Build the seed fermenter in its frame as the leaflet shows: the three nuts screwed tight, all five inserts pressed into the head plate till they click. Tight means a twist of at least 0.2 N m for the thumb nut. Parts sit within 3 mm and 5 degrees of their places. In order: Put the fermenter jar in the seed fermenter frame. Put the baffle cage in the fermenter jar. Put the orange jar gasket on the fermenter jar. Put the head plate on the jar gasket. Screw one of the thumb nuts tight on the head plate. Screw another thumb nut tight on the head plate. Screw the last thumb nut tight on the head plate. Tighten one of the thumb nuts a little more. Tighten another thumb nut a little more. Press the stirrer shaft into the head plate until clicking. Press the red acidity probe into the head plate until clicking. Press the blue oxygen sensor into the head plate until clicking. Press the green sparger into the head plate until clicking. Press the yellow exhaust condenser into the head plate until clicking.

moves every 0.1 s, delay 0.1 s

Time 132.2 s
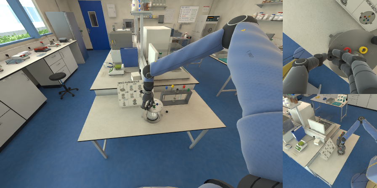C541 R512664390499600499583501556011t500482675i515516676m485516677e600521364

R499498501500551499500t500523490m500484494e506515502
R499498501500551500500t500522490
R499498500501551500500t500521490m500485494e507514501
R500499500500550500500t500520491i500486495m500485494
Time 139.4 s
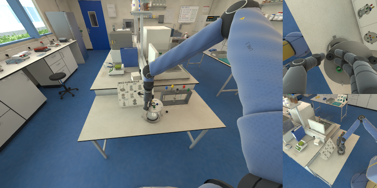C541 R512664390500600499535501594022t500477677i515521678m485522678e593510363

R499501499501516500500t500505500i500495500m500495500
R498500499500529500500t500507498i500495499m500495498
R498499499500542500500t500514494i500490496m500489496
R498499500500549500500t500519491i500487494m500485493
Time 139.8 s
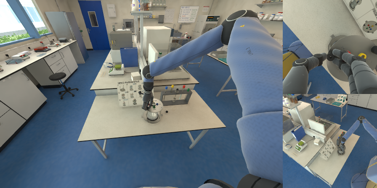C541 R511665390499600500569501572013t500481676i515516677m485518678e597516364

R498498500500550500500t500516493i500490496m500487495e509516502
R499498500500550500500i500490497m500487496
R499498500500550500500
R499498500500551500500m500487495e508515501
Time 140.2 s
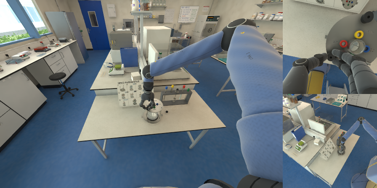C541 R511665391499600500600501508011t500482676i515515677m485517678e601523365

R499498499500551499500
R499498499500550499500t500513495i500491497m500488496
R499498499500550500500t500512495i500492497m500489496e508515501
R499498499500550500500
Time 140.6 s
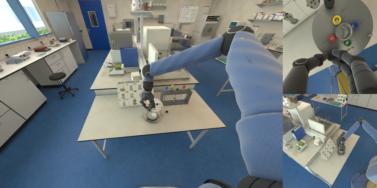C541 R512665391500600500579500439011t500482676i515516677m485517678e604528365

R499498498500551500500t500511496i500493497m500490496
R499498498500550500500e507514500
R499498498500549500500
R498498498500547500500m500491497e503506500
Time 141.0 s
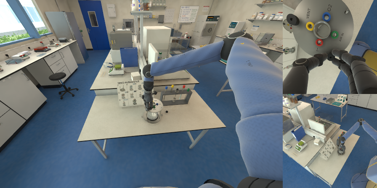C541 R512664391500600499519500402012t500482676i515515677m485517678e606533365

R498498498500547500500e501503500
R498498498500548500500
R498498498500550500500e505512500
R498498497500551500500
